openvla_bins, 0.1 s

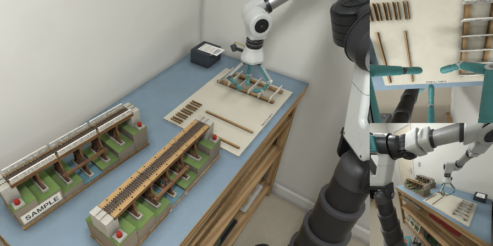R 243 -118 1224, 0 76 65, 94 -22 26, 48, tips 0 -30 167, 26 15 168, -26 15 168. Base. Camera 817, 0 -75 -66

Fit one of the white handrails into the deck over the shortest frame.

133 125 134 128 139 138 70 128 128 128 128 128 128 128 128 128 128 128 128
